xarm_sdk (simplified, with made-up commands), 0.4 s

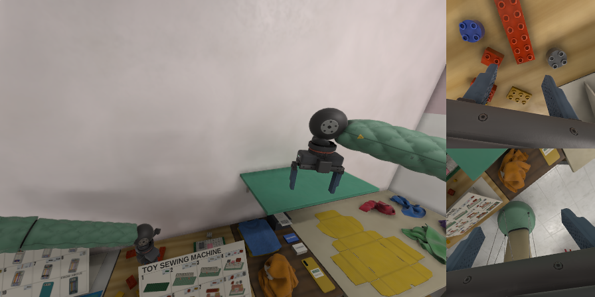R 610 -197 582, 0 0 -100, 0 -100 0, 110. L 571 453 70, 0 0 -100, -29 -96 0, 64. Base. Camera 155 18 873, 92 16 -35, 17 -99 0
right.set_servo_cartesian([609.8, -197.3, 581.6, 179.9, 0.1, 0.0])
right.set_gripper_position(850)
left.set_servo_cartesian([571.2, 453.0, 69.6, 179.8, -0.2, -16.8])
left.set_gripper_position(496)
base.move(0.0, 0.0, 0.0)

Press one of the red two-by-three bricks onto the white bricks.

right.set_servo_cartesian([609.8, -197.1, 581.4, 179.9, 0.1, 0.0])
left.set_servo_cartesian([521.9, 526.2, 56.7, 180.0, -0.1, -27.7])
